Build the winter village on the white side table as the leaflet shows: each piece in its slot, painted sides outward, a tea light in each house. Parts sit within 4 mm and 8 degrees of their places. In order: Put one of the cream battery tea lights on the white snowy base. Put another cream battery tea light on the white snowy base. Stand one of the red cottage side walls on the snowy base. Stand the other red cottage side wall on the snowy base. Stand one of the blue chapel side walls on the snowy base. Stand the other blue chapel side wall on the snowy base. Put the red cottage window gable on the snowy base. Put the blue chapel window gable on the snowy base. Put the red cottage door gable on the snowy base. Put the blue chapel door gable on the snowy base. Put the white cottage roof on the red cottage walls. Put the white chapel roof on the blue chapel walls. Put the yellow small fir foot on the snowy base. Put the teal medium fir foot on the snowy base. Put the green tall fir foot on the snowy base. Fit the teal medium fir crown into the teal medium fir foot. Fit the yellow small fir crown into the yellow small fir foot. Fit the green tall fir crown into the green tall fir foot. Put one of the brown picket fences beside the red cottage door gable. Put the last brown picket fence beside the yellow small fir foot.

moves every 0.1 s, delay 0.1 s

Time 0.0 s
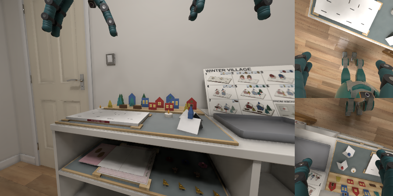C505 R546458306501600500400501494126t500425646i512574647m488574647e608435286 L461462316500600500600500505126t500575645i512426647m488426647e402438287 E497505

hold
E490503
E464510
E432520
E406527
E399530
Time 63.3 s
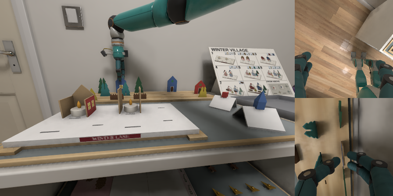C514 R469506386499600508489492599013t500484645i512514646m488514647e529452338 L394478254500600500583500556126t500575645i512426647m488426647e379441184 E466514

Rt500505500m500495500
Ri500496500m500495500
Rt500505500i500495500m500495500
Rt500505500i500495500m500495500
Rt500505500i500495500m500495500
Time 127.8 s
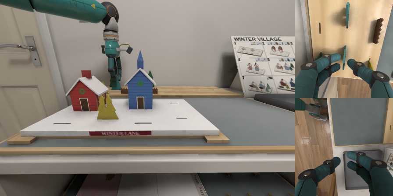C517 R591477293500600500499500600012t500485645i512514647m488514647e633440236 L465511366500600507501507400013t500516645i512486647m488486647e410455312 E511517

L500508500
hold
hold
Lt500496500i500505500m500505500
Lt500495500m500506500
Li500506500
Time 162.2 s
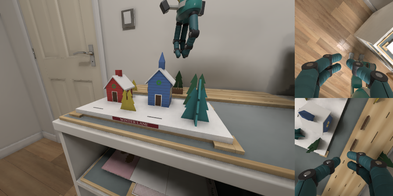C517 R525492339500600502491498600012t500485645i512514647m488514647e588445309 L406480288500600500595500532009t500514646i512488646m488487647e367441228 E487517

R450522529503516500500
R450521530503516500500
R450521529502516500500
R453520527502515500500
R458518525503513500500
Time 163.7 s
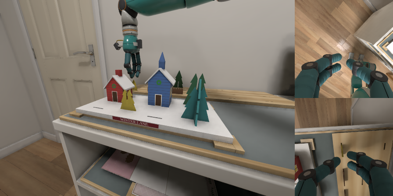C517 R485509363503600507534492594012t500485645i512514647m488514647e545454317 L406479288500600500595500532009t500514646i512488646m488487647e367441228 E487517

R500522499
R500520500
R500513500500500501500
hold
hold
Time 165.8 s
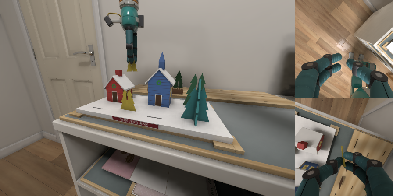C517 R487493343498600508482492598000t500491645i512507646m488507646e558445315 L406480289500600500595500532009t500514646i512488646m488487647e367441228 E487517

R503490454499465500500
R503490454499465500500e512493497
R503490454499465499500
R503494454500465499500
R503502455499466500500
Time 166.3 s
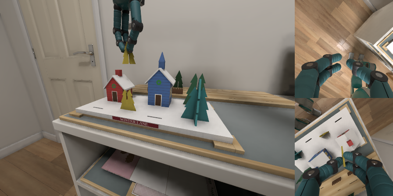C517 R488488320495600506430492571000t500491645i512507646m488507646e564442314 L406479288500600500595500532009t500514646i512488646m488487647e367441228 E487517

R503514463499472500500
R502526476499482500500
R501529487499491500500
R500526495499496500500
R499517499
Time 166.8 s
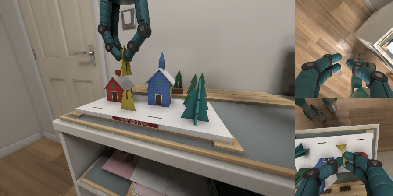C517 R489496304493600503407493535000t500491645i512507646m488507646e565448316 L406479289500600500595500532009t500514646i512488646m488487647e367441228 E487517

R500508500
hold
hold
hold
R500501501500500501500
R501503501500500502500
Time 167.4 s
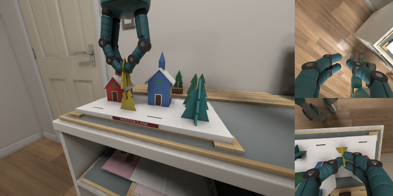C517 R489501303493600502406493534000t500491645i512507646m488507646e566450316 L406479288500600500595500532009t500514646i512488646m488487647e367441228 E487517

R501508500e505502500
R500512499
R500514500
R500514500
R500512500
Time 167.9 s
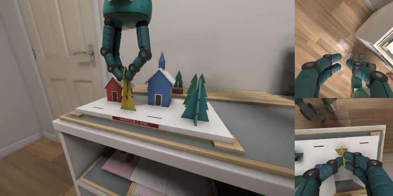C517 R489506304491600502406491534000t500491645i512507646m488507646e567452317 L406479288500600500595500532009t500514646i512488646m488487647e367441228 E487517

R500509500
R500505500
hold
hold
Rt500507498i500494498m500494498
Rt500502499i500498499m500498499
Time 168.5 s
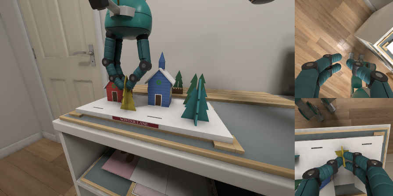C517 R490510304491600502406491534000t500491645i512507646m488507646e567455317 L406479288500600500595500532009t500514646i512488646m488487647e367441228 E487517

Rt500499500i500501500m500501500
Rt500498500i500502500m500502500
Rt500497500i500503500m500503500
hold
Ri500502500m500503500
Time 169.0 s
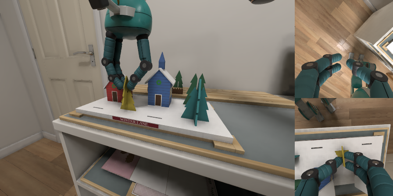C517 R490510304491600502406491534004t500488645i512509646m488509646e567455317 L406479288500600500595500532009t500514646i512488646m488487647e367441228 E487517

Ri500502500
R500498500i500502500m500502500
R500489500t500499500
R500478501
R503468504500502500500
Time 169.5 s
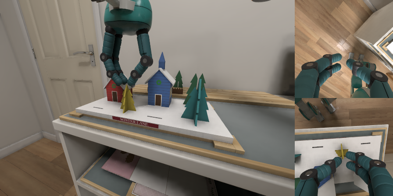C517 R489506304491600502406491534008t500487645i512512646m488512646e567454317 L406479288500600500595500532009t500514646i512488646m488487647e367441228 E487517

R507463510500506500500
R517469525500514500500e518481492
R526480540500523500500e525489492
R534493550500529499500e530497492
R537503554500532499500
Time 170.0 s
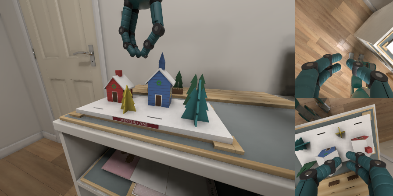C517 R498492317492600505418491557008t500486645i512512646m488512646e574446314 L406480288500600500595500532009t500514646i512488646m488487647e367441228 E487517

R538507556500533499500
R538507557500533500500
R538507556500534500500
R538507556501533499500
R537507556501533499500
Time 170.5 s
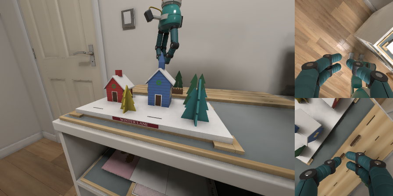C517 R520495347496600507468492594008t500486645i512512646m488512646e586449310 L406480288500600500595500532009t500514646i512488646m488487647e367441228 E487517

R537507556500533499500e496503502
R536506554500532499500e490502504
R533505549501529499500e486504506
R524505537501522499500e485504506
R515503524501514500500e488502505
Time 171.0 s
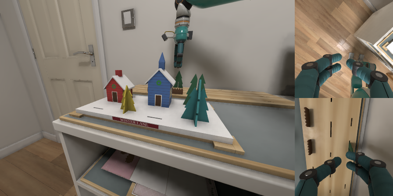C517 R540499376502600506529493596009t500486645i512512646m488512646e581452313 L406480288500600500595500532009t500514646i512488646m488487647e367441228 E487517

R507501512501506500500
hold
R499500500
hold
hold
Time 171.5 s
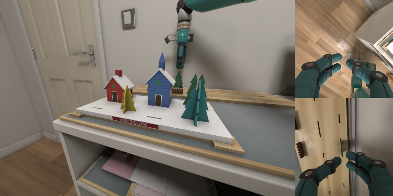C517 R542499380502600507534493594009t500486645i512512646m488512646e580452314 L406480288500600500595500532009t500514646i512488646m488487647e367441228 E487517

hold
R499506500t500498500i500502500m500502500
R499513500
R500518499
R500520499
R500518500
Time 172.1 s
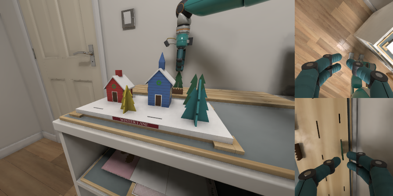C517 R542504379502600507534493594012t500485645i512514646m488514646e581454314 L406480288500600500595500532009t500514646i512488646m488487647e367441228 E487517

R500515501
R500508500
R500503499
hold
hold
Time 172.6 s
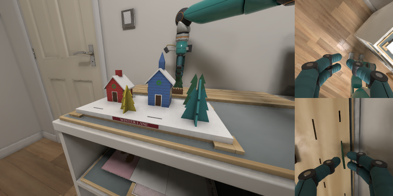C517 R542510379502600507534493594012t500485645i512514646m488514646e582457314 L406480288500600500595500532009t500514646i512488646m488487647e367441228 E487517

Rt500504500i500496500m500496500
Rt500505500
Ri500495500m500496500
Rt500505500i500495500m500495500
Rt500505500i500495500m500495500
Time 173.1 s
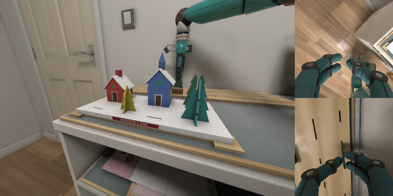C517 R542510379502600507534493594004t500489645i512510646m488510646e582457314 L406480288500600500595500532009t500514646i512488646m488487647e367441228 E487517

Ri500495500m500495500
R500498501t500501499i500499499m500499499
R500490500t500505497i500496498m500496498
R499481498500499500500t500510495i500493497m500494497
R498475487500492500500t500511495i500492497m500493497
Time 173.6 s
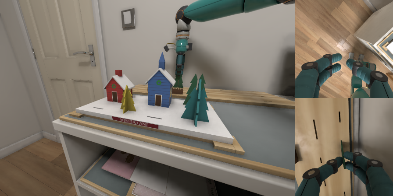C517 R542507379502600507533493594000t500491645i512508647m488508646e581456314 L406480288500600500595500532009t500514646i512488646m488487647e367441228 E487517

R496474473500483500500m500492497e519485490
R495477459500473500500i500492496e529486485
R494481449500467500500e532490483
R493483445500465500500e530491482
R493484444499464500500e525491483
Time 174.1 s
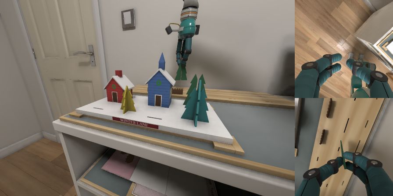C517 R539495360499600509490491599000t500492645i512507646m488508646e593450308 L406480288500600500595500532009t500514646i512488646m488487647e367441228 E487517

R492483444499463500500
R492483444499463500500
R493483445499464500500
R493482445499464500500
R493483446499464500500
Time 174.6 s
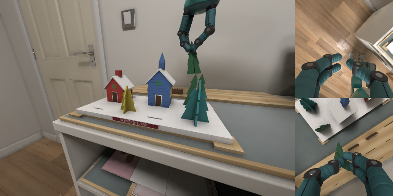C517 R535485326494600507425491566000t500494644i512506646m488507646e605445298 L406480288500600500595500532009t500514646i512488646m488487647e367441228 E487517

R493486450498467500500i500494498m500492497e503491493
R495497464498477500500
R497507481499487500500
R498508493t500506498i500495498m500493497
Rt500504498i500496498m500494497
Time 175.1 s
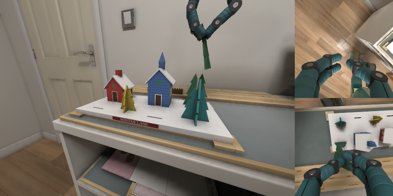C517 R532484310493600503406492534000t500494644i512505646m488506646e607443296 L406480289500600500595500532009t500514646i512488646m488487647e367441228 E487517

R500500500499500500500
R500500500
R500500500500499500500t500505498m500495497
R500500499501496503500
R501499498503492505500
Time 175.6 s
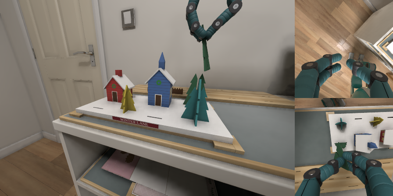C517 R532484310492600503406492533000t500493644i512505646m488506646e607443296 L406480289500600500595500532009t500514646i512488646m488487647e367441228 E487517

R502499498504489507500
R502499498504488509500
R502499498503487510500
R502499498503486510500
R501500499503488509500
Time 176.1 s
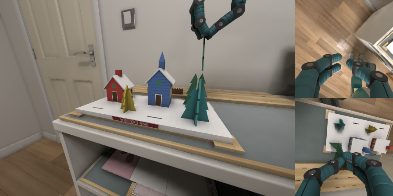C517 R533483309474596506404474508000t500493644i512505646m488507646e617445286 L406480288500600500595500532009t500514646i512488646m488487647e367441228 E487517

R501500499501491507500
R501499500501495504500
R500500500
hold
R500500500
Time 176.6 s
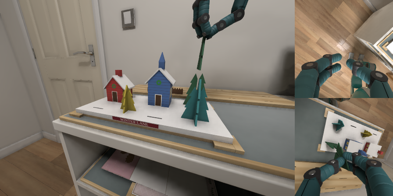C517 R533483309467594505405467499000t500493644i512505646m488507646e620446282 L406480288500600500595500533009t500514646i512488646m488487647e367441228 E487517

R500500500499500500500
R500501500498500500500
R500502499497499499500
R500502499497499499500
R500502500
R500506500499500500500
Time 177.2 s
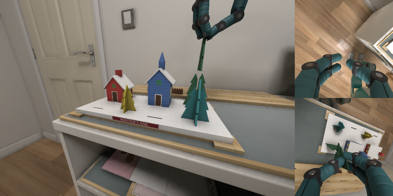C517 R533484308468595501405468500000t500493644i512505646m488507646e619446284 L406480288500600500595500532009t500514646i512488646m488487647e367441228 E487517

R500510500
R500513500
R500513500
R500513500
R500512500
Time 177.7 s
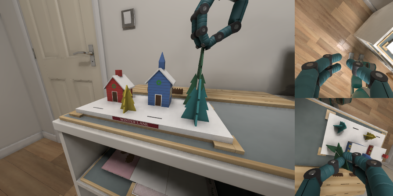C517 R533489308468595500405468500000t500493644i512505646m488507646e620447283 L406480288500600500595500532009t500514646i512488646m488487647e367441228 E487517

R501512500
R500512500
R500511500
R500510500
R500509500
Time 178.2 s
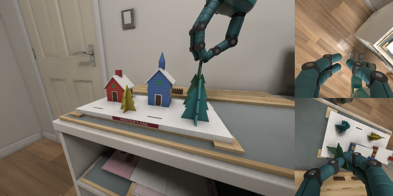C517 R533496308468595500405468500000t500493644i512505646m488507646e621449283 L406480288500600500595500532009t500514646i512488646m488487647e367441228 E487517

R500508500
R500509500
R500508500
R500505500
hold
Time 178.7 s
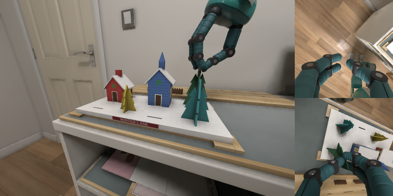C517 R533501308468595500405468500000t500493644i512505646m488507646e621450283 L406480288500600500595500532009t500514646i512488646m488487647e367441228 E487517

hold
hold
Rt500502499i500498499m500497499
Rt500499500i500499500m500499500
Rt500498500i500502500m500502500
Rt500497500i500504500m500503500
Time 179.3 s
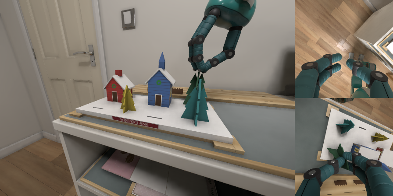C517 R533501308468595500405468500000t500493644i512505646m488507646e621450283 L406480288500600500595500532009t500514646i512488646m488487647e367441228 E487517

Rt500496500i500505500m500505500
Rt500495500i500507500m500506500
Rt500495501i500506501
Rt500496501
hold
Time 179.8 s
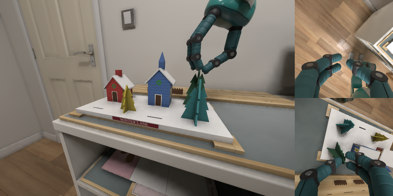C517 R533501308468595500405468500008t500487645i512512646m488513646e621450283 L406480288500600500595500532009t500514646i512488646m488487647e367441228 E487517

hold
R500495500t500499500
R500485500
R497482505500506499500m500501501e495493504
R492488513499516498500
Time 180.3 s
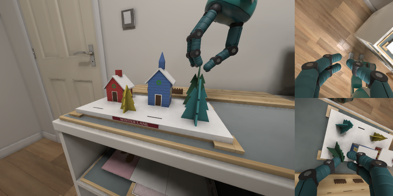C517 R533498308468595500405468500012t500485645i512514647m488514646e621449283 L406480288500600500595500532009t500514646i512488646m488487647e367441228 E487517

R488497521499525497500
R485507525499531496500
R483513527499534496500
R483515528498535497500
R483515528498535497500
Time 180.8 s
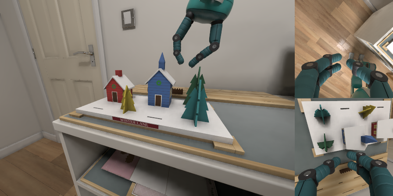C517 R526499321478597513417475550013t500485645i512514647m488515647e608451297 L406480288500600500595500532009t500514646i512488646m488487647e367441228 E487517

R483515529498535497500e470502524
R483514529497534498500
R484514528497535498500
R484514528497535498500
R483514529497534499500
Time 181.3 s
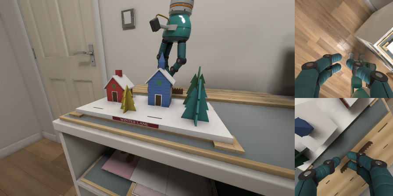C517 R518506336492598517458481589013t500485645i512514647m488515647e594452308 L406480288500600500595500532009t500514646i512488646m488487647e367441228 E487517

R483514529497534500500
R484515529497535500500
R486513526497531500500e469505510
R489511521498525500500
R493506514499516501500
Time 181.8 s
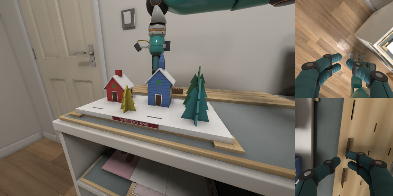C517 R509514351503599512520488597013t500485645i512514647m488515647e576457316 L406480289500600500595500532009t500514646i512488646m488487647e367441228 E487517

R497503505500507501500
hold
hold
hold
R501507500
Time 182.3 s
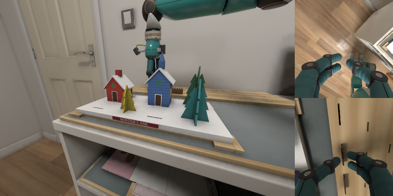C517 R507515355504599510534489593013t500485645i512514647m488515647e572458317 L406479288500600500595500532009t500514646i512488646m488487647e367441228 E487517

R502513500500499500500
R501516500
R500515501
R500509500
R500503500
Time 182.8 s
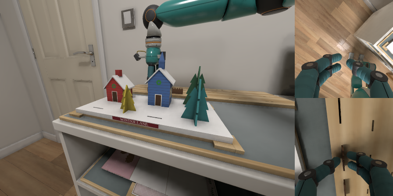C517 R508522355504599510533489594013t500485645i512514647m488515647e572461317 L406480288500600500595500532009t500514646i512488646m488487647e367441228 E487517

hold
hold
Rt500504500i500496500m500495500
Rt500505500i500495500m500494500
Ri500495500m500494500
Rt500505500i500495500m500494499
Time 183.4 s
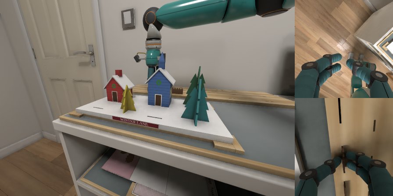C517 R508522355504599510533489594007t500487645i512512647m488512647e573461317 L406479288500600500595500532009t500514646i512488646m488487647e367441228 E487517

Rt500505500i500495500m500494499
Rt500505500i500495500
Rt500510495i500492496m500492496
Rt500520488i500484491m500484492
R500498500t500528481i500478487m500477487
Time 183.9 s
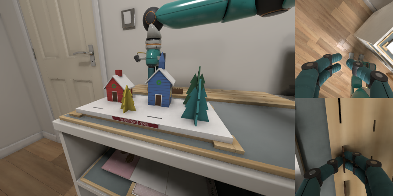C517 R508522355504599510533489594000t500491646i512507647m488507647e573461317 L406479288500600500595500532009t500514646i512488646m488487647e367441228 E487517

R500489500t500527482m500478488
R500479500i500478488m500477488
R499470499m500477487
R497465496t500525484i500477487m500476487e497481498
R491461489e494479498
